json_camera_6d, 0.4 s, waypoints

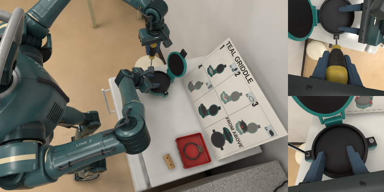R 47 -71 963, 59 -2 80, 51 79 -36, 45. L 35 -194 870, -4 44 90, -95 27 -17, 29. Base. Camera 1743, 4 -43 -90
{"right": {"position": [0.047, -0.071, 0.963], "rotation": [0.625, -0.618, -0.476, 0.506, 0.786, -0.355], "gripper": 0.045}, "left": {"position": [0.035, -0.194, 0.870], "rotation": [0.319, 0.858, -0.403, -0.947, 0.273, -0.170], "gripper": 0.029}, "base": [0.000, 0.000, 0.000]}

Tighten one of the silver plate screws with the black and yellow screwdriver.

{"right": {"position": [0.046, -0.065, 0.971], "rotation": [0.639, -0.618, -0.459, 0.506, 0.786, -0.354], "gripper": 0.045}, "left": {"position": [0.037, -0.193, 0.875], "rotation": [0.115, 0.896, -0.429, -0.993, 0.089, -0.080], "gripper": 0.000}, "base": [0.000, 0.000, 0.000]}
